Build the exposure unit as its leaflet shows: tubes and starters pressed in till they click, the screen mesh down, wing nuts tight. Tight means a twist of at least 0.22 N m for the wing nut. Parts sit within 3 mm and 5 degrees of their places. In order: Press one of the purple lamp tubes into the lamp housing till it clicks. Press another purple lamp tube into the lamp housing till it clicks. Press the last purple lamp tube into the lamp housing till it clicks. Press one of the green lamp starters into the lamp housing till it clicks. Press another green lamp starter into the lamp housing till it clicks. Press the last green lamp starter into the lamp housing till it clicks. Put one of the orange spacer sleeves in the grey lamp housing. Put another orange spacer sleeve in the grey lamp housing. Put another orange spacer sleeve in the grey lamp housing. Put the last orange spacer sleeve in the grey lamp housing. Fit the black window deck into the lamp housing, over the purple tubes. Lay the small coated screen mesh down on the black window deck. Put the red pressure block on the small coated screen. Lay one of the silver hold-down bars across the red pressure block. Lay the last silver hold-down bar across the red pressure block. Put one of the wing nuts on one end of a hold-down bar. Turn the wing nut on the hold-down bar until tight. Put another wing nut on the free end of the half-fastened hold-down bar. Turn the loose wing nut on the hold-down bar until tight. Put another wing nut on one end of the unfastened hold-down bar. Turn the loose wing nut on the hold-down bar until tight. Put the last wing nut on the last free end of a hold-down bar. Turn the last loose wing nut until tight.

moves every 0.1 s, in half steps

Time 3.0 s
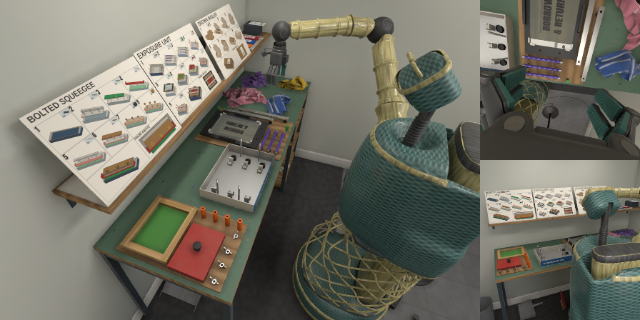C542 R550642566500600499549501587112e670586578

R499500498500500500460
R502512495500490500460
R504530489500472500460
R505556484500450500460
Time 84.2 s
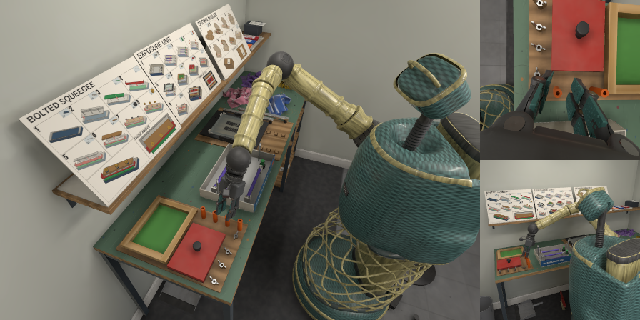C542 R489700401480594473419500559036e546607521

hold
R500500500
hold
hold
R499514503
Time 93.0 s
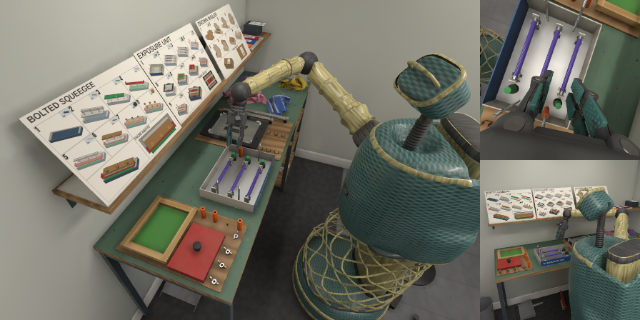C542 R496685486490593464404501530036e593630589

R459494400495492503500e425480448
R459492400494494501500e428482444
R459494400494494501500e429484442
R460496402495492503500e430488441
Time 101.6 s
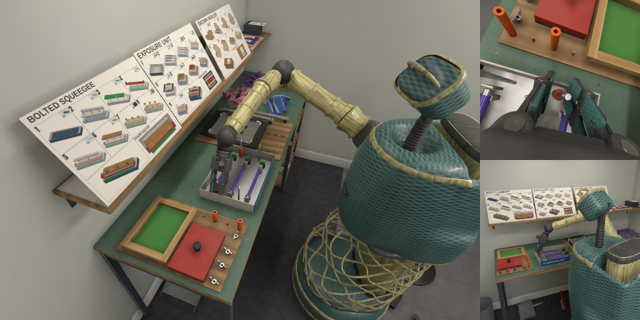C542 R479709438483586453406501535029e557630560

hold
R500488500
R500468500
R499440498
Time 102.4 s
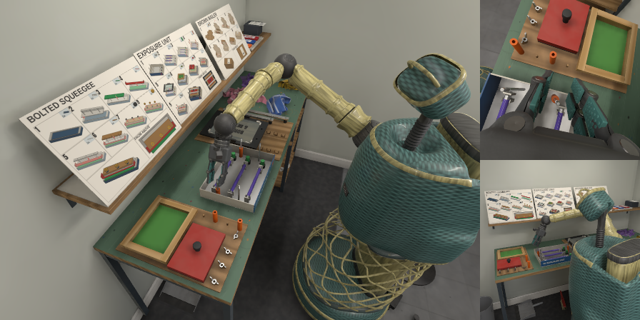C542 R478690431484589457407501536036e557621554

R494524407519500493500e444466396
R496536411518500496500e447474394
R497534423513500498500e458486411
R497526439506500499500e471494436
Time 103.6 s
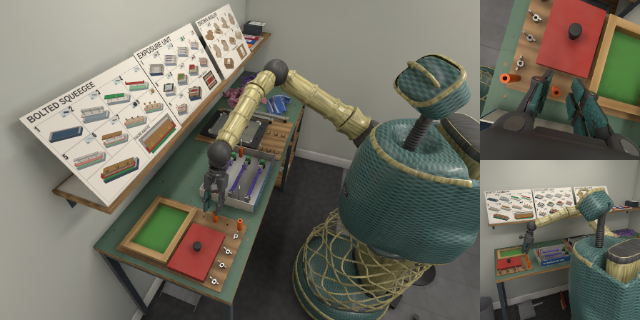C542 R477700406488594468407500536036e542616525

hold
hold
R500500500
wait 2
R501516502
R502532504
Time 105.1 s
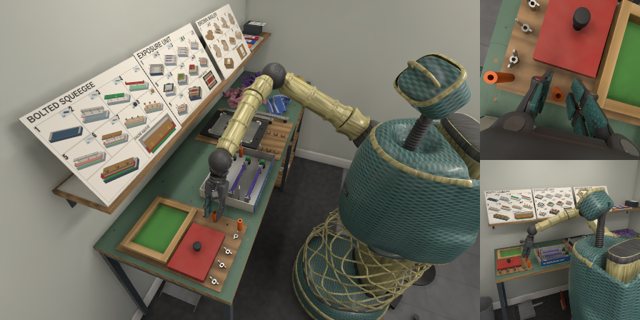C542 R477710406488594468407500536036e540620524

R500500500500500500464
hold
hold
hold
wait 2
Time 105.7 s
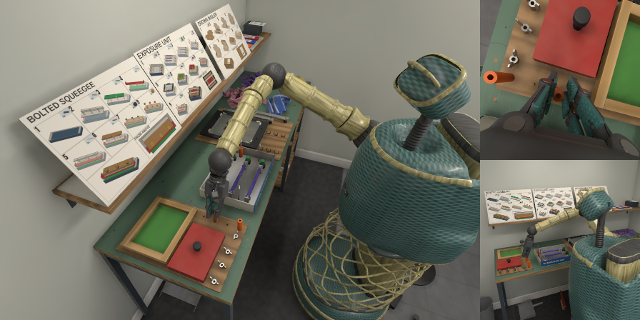C542 R477710406488594468407500536019e540620524

R502478499
R500452500
R503422505e518472509
R508406512e525466519
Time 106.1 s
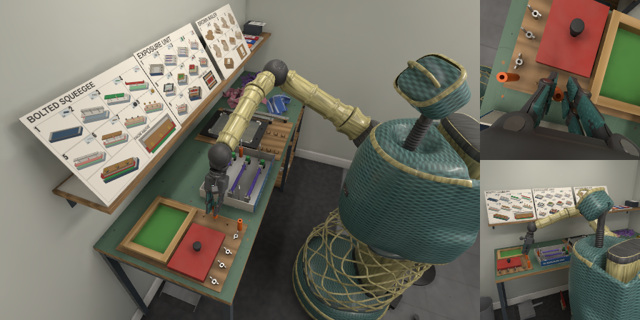C542 R477700407487594468407500536019e543616526

R518406531e535464534
R528418551e544466552
R539442570e550478569
R546464584e554490582
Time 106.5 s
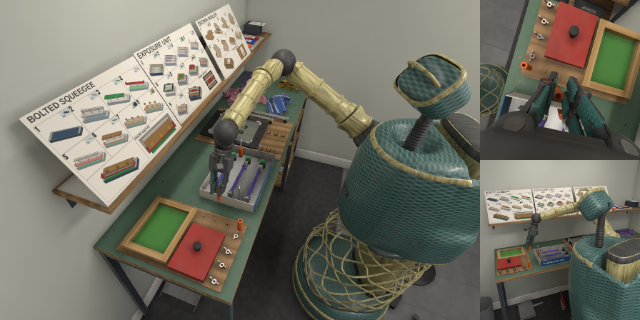C542 R483683417487594468407499536019e552608537

R550482591e557500588
R553492594e562504588
R553494594e565508586
R553494594e566514583
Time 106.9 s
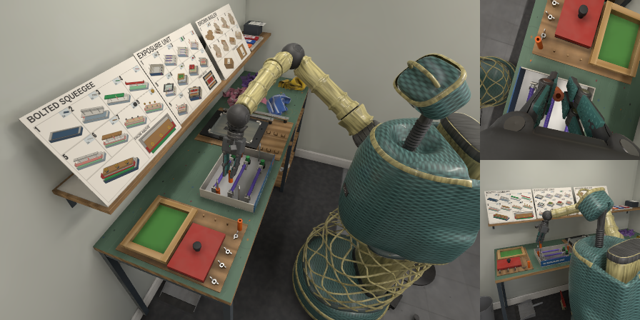C542 R494679438487594467407499536019e566609556

R552494595e570518582
R552496595e573520580
R553496594e576524576
R553494592e579530573
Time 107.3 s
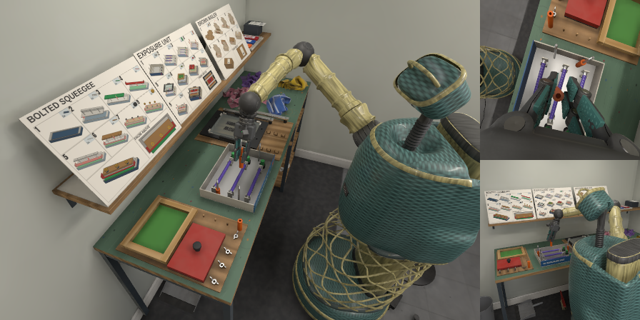C542 R506678459487594467407499536019e583613575

R553496592e582534571
R553494594e585538567
R553494594e588542565
R553496592e588546559
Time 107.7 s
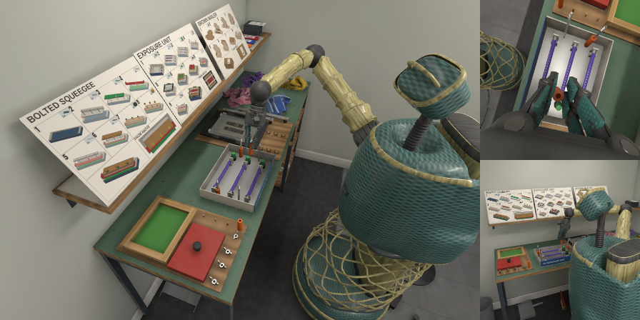C542 R518676479487594467407499536019e602622590

R545496582e579546550
R539496570e565540537
R529498550e546532526
R521498534
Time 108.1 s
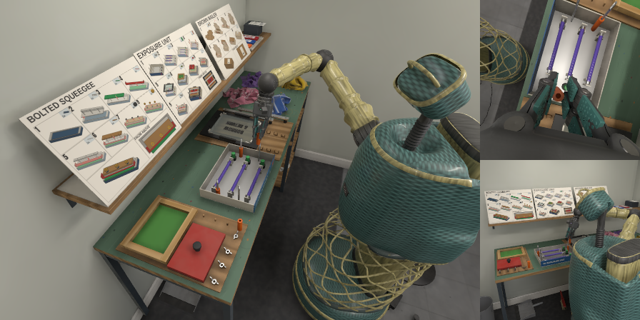C542 R526675495487594467407500536019e617631599

R513500522
R507500514
R504500509
R504500507
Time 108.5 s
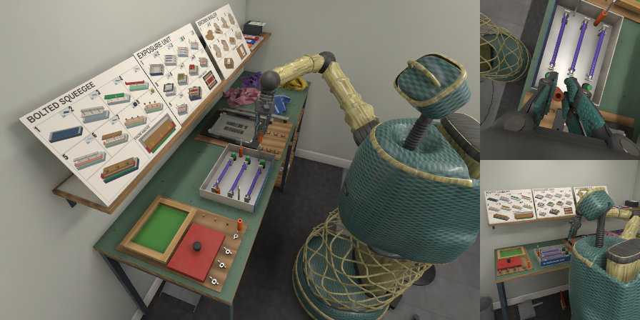C542 R529675499488594468407500536019e621634601

hold
R503498501
hold
hold
hold
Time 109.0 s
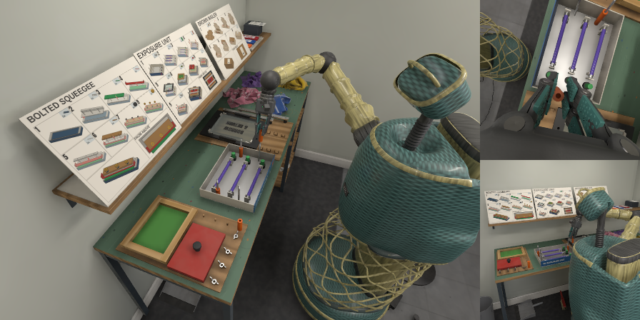C542 R529675500488594468407500536019e622634601

R499510498
R499520498
R502520499
R502518499
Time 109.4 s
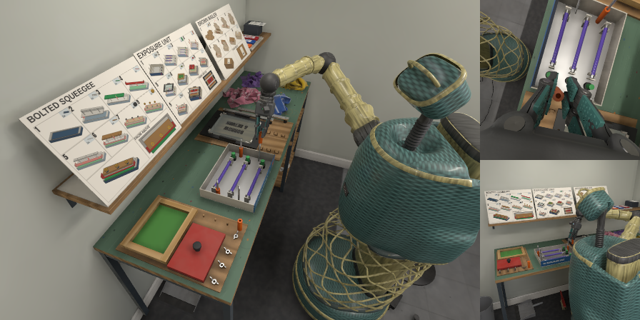C542 R529679499488594468407500536019e622635601

R502526499
R499538498
R499546498
R500550500
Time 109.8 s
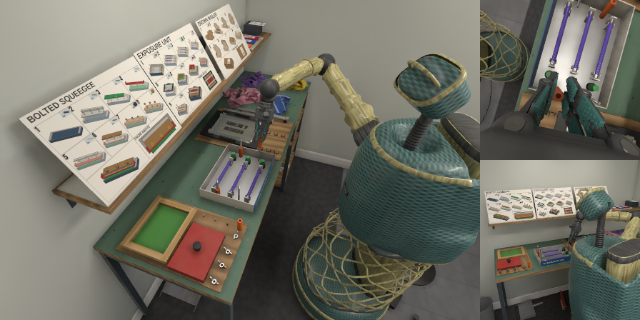C542 R529687499488594468407500536019e621637602

R502552499
R502552499
R502552499e498524505
R502552499
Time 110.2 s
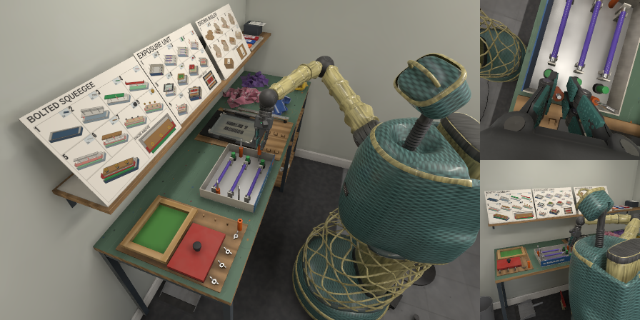C542 R529698499488594468407500536019e621641603

R502548499
R500542500
R502532499
R502520499
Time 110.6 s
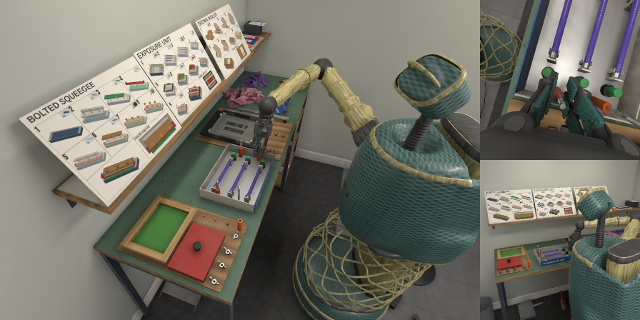C542 R529708499488594468407500536019e620644603

R502508499
hold
hold
R500500500500500500510
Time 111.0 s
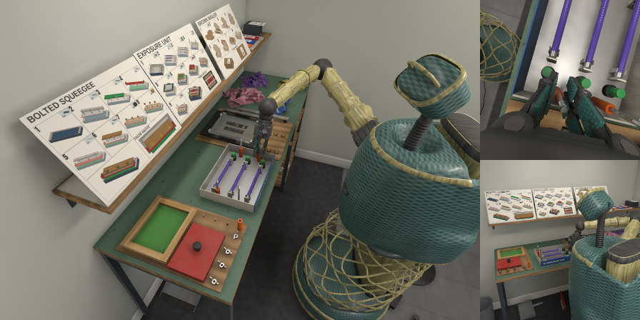C542 R529709499488594468407500536019e620644603

hold
R502498499
hold
R499494498
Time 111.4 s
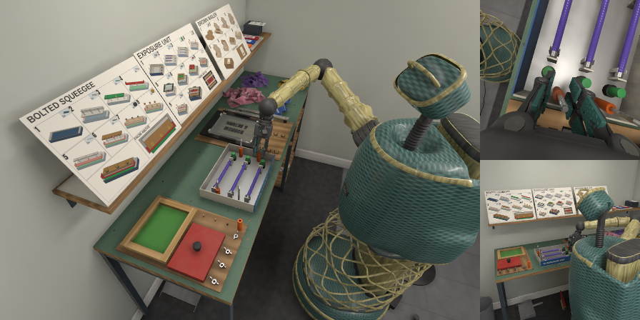C542 R529709500488594468407500536029e620644603

R499478498
R500454500
R500426500
R499408494500500500507
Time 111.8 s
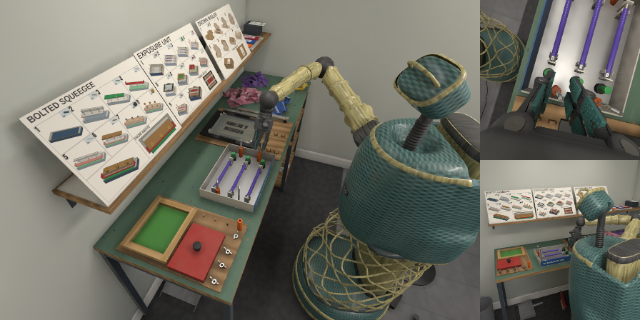C542 R529697500487594468407500536029e621642603

R493420468500502500500e479464486
R485442438498504501500e454456476
R477468413496506502500e436448465
R475484401496508502500e425444457
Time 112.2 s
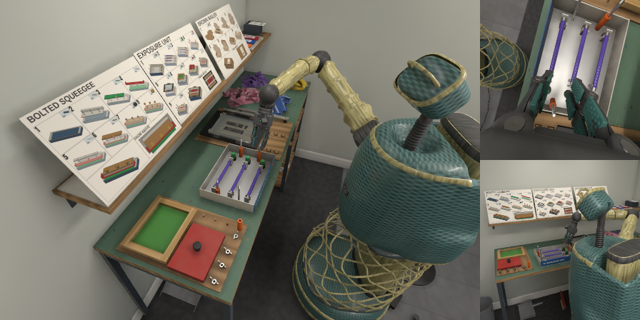C542 R525686485485593467408499539036e613632598

R475494396496508502500
R472494395495506503500
R473494397493508504500e426452441
R475494396493508504500e427456438
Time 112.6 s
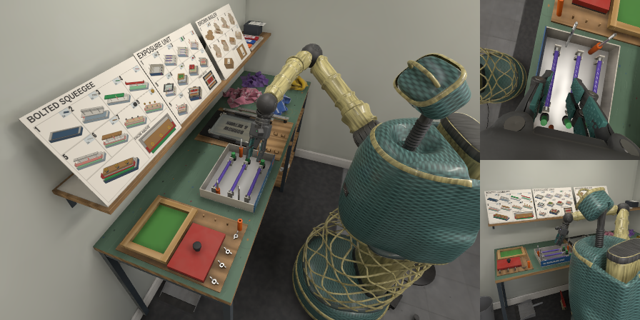C542 R519684462482592465411499545036e595619585

R475492396495508503500e427458434
R472492395496508504500e429458428
R472494395494508505500e434460426
R475494396493508504500e437460422
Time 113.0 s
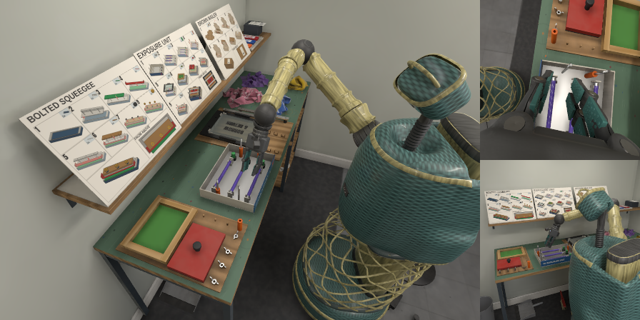C542 R514682440477590463413499550036e579609569

R474494399495508503500e439464418
R473494397495508503500e442466415
R472494395493508504500e446470413
R475500396493506504500e449474411
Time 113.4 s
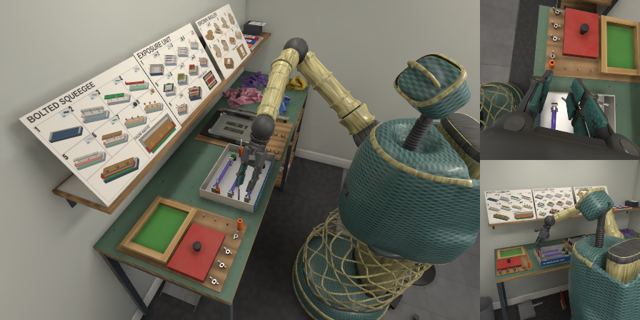C542 R508681417474589462417499555036e566601550

R476518402495506503500e449482411
R476538411495506503500e451492415
R483554435495506503500e458502434
R489562461e466510454
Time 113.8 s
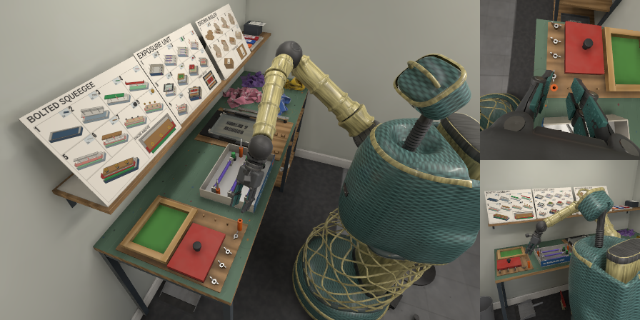C542 R503690400471587460419500559036e556599532

R496552482e478512473
R499538494e487510488
R501526497e493508495
R500518500e494506496
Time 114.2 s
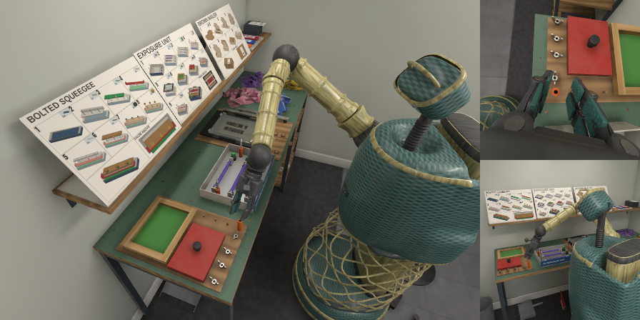C542 R503698398471587460419500559036e552601527

R500512500
R500508500
hold
R500502500
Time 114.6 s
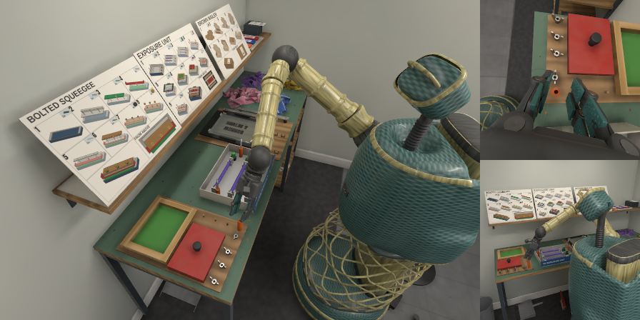C542 R503700398471587460419500559036e551602527

hold
hold
hold
R499516494
R498532492
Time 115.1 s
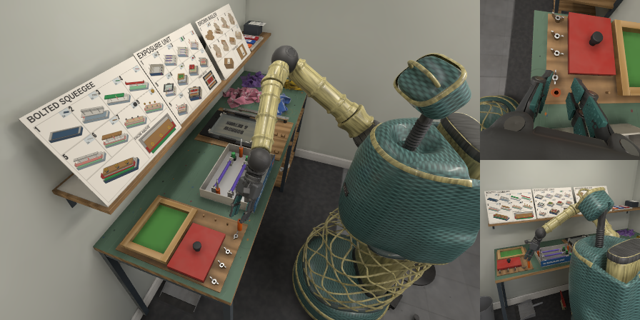C542 R503702398471587460419500559036e551602526

R497536495
R499532498e488514495
R502524499
R502516499
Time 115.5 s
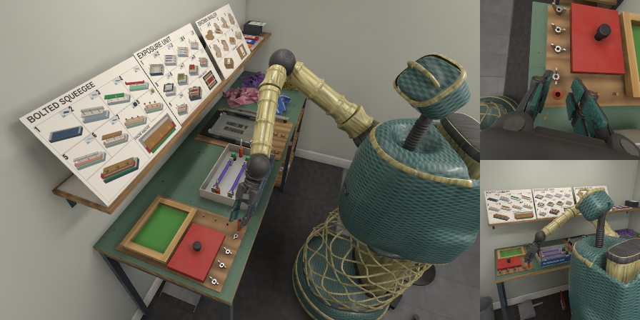C542 R502708397471587460419500559036e548605524

R500508500
R500506500
R500504500
R500504500
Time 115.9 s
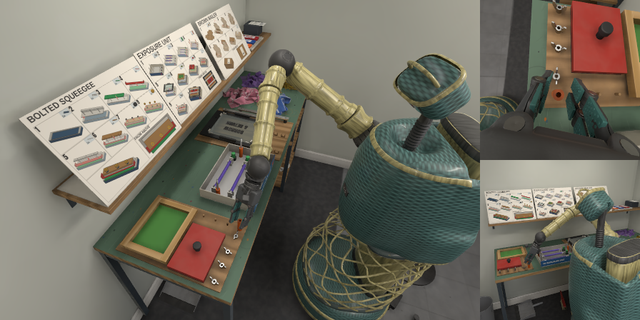C542 R502710397471587460419500559036e548605523

hold
R500500500
R500500500500500500464
hold
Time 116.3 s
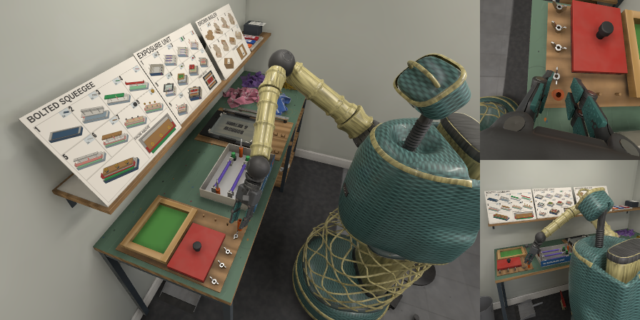C542 R502710397471587460419500559026e548605523

hold
hold
hold
hold
R500478500
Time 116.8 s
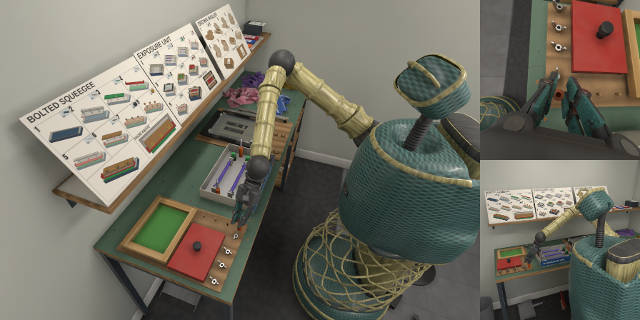C542 R502710397471587460419500559018e548605523

R500454500e513486513
R501428506500498500500e522482527
R499412516500494500500e531482540
R501412538500486500500e536500567
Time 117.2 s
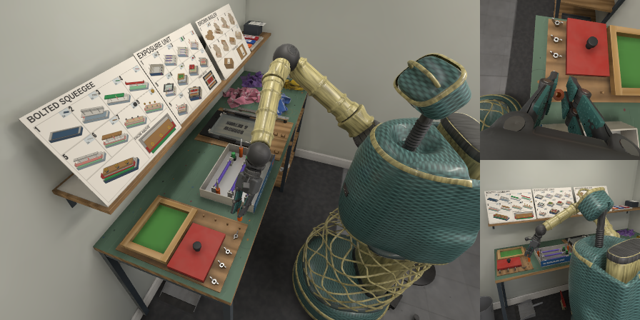C542 R502693400472587459417499556018e553601529

R501422560500480500500e536524590
R499438579499474498500e535544601
R499452588499470498500e535554601
R499464579499478498500e533546584
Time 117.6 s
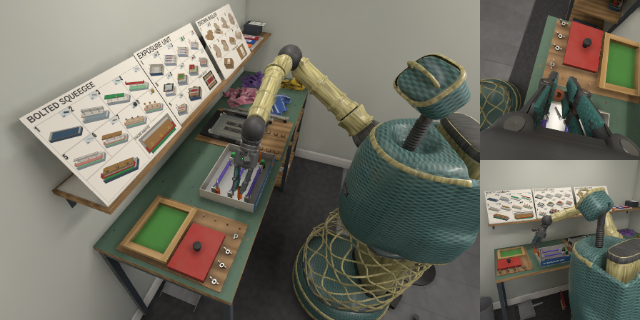C542 R503680418480586454408500539018e561609550

R498472564499488498500
R500480545500494500500
R500486531
R499492521
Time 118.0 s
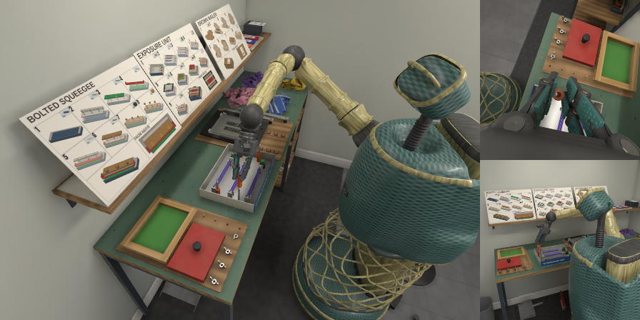C542 R503676426482586453406500535018e567613560

R498494514
R500496509
R500496504
R499498503
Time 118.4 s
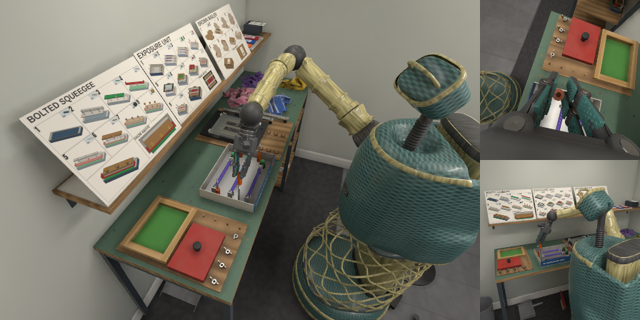C542 R503675429482586453406500535018e568613562

hold
hold
hold
R500508500502500499500
R499518503
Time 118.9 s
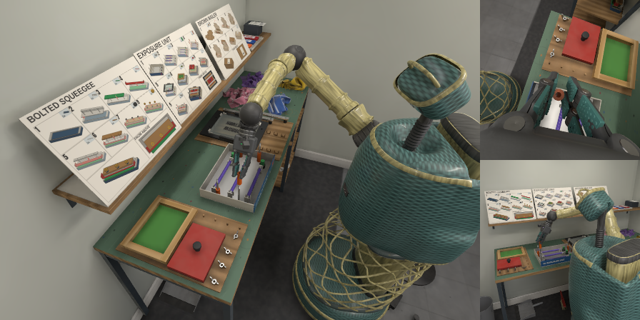C542 R503676429483587453406500535018e568613562

R498520501e493514504
R500516500
R500524500
R500536500
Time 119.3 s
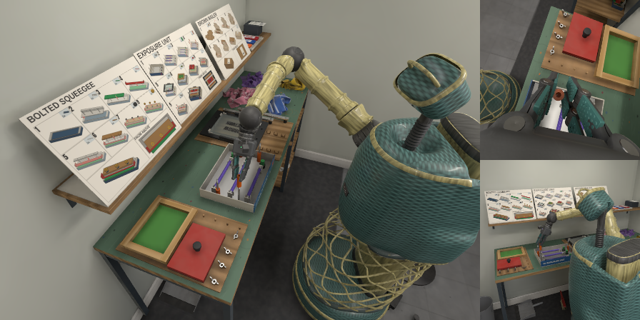C542 R502680430483587453407500535018e567616562

R500546500
R502552499
R502554499e487524500
R500554500
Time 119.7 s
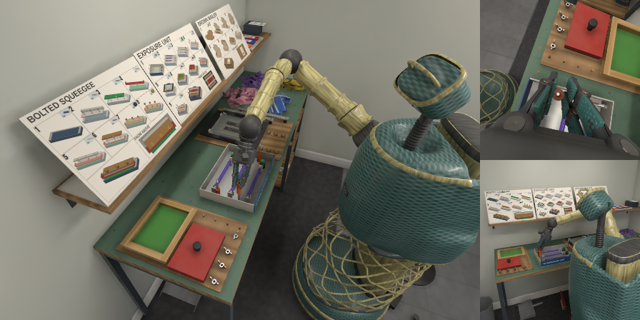C542 R502691429483587453406500535018e565619562

R500554500
R502552499
R503550501
R503546501e488522499
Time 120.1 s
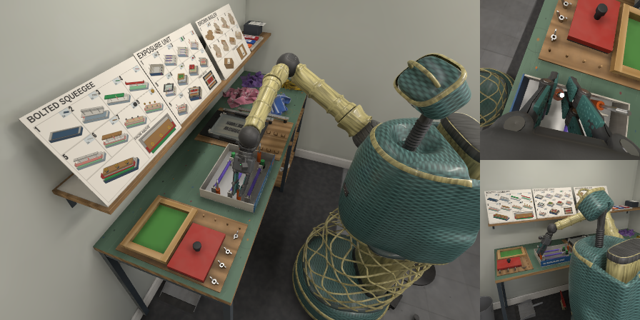C542 R502703429483587453407500536018e562623561

R503534501e491520500
R503522501e496512500
R502510499e497504499
Re497500499
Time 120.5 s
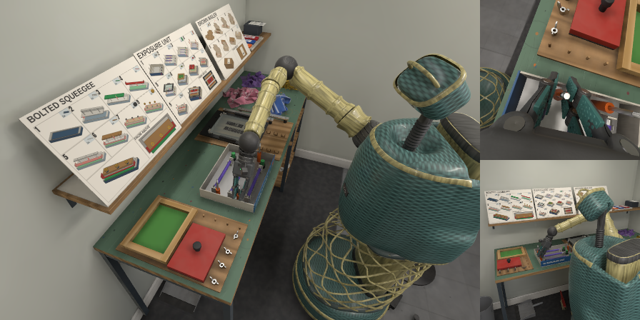C542 R502709429482587453407500536018e560626561

hold
hold
R501498502499500498511
hold
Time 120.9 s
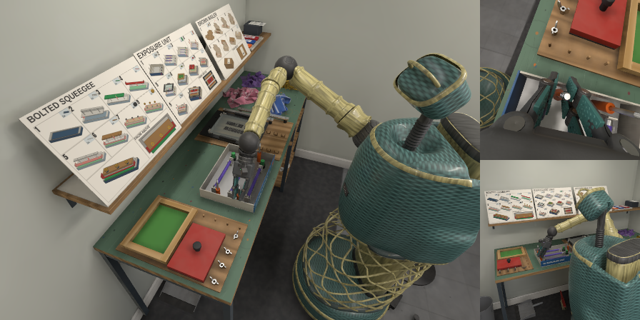C542 R502709429483587453407501536020e560626561

hold
hold
R501496497
R501476497
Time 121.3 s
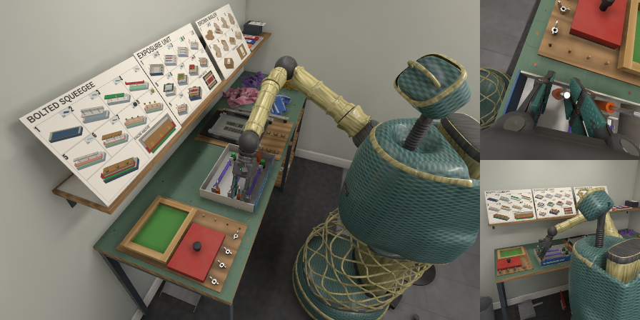C542 R502708430483587453407501536029e560626561

R500452500
R500424500
R499404503502500499500e522466505
R495400518504506496500e529466508
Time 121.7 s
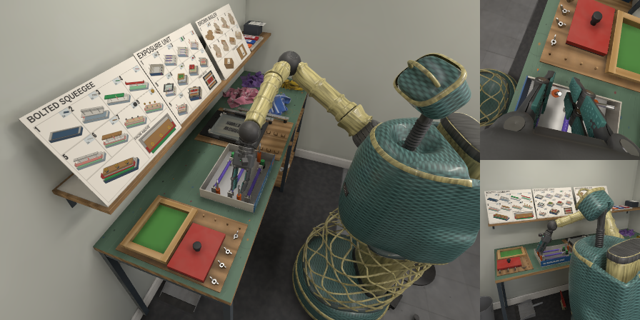C542 R502693430483587453407501536029e564620562

R494414541506516490500e535466512
R491448572511528481500e538470519
R490482597514538475500e538476522
R486502607517544476500e538480523
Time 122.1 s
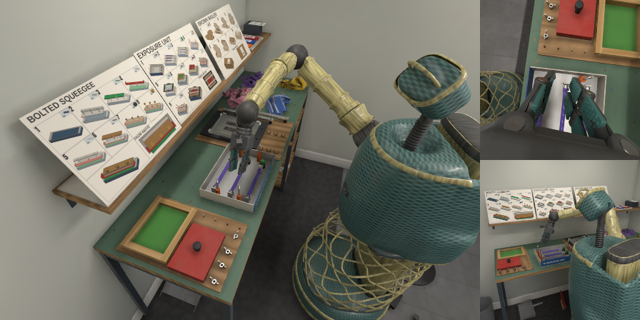C542 R501681445486592463416509554029e573613566

R487506609520546477500e536482518
R488506611521546479500e534482514
R488506611522546480500e531480513
R488506611521546483500e526480507
